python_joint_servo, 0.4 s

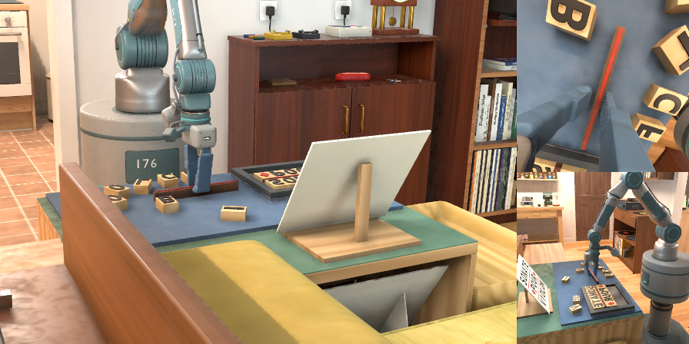R joints -3 36 117 1 27 -97, 509 29 29, 0 0 -100, -98 -17 0, 20. Torso joints 65. Base. Camera 2029 -358 515, -91 32 -28, 33 94 2
arm.servo_j([-0.058, 0.631, 2.035, 0.011, 0.475, -1.698])
arm.gripper.move(0.020)
torso.move(0.065)
base.move(0.000, 0.000, 0.000)

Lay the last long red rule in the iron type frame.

arm.servo_j([-0.058, 0.639, 2.035, 0.011, 0.464, -1.699])
